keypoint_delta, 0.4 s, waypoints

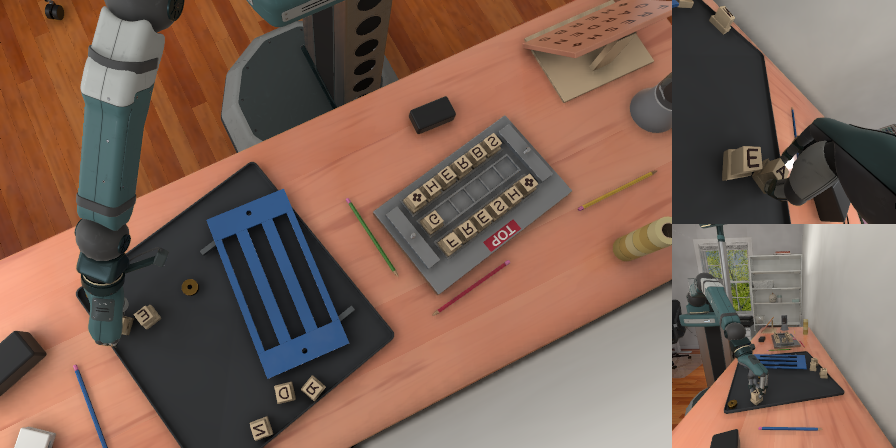R -398 1061 80, -22 98 -2, -9 -4 -99, 13, tips 15 25 125, 15 64 126, 6 43 72. Base. Camera 1849, 0 97 24, 100 0 0

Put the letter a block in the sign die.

R505454501495500494497500503t500501500i500498500m500500500 B500500500
